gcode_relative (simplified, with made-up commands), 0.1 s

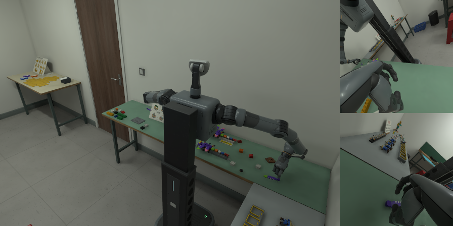R 348 -540 825, -2 1 -100, -97 23 2, 14, tips 17 25 108, 26 68 109, 6 44 75, -13 40 67. L 395 520 924, -1 -1 -100, 59 81 -2, 13, tips 17 -26 108, 26 -67 109, 6 -44 75, -13 -41 67. Base. Camera -986 -601 1889, 70 54 -46, 61 -79 0

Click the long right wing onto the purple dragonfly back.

T1 G91 G1 X0.0 Y0.0 Z-4.1 A-0.2 B-0.3 C0.3 S14.4
T2 G91 G1 X0.0 Y0.0 Z0.0 A0.0 B0.0 C0.0 S13.3
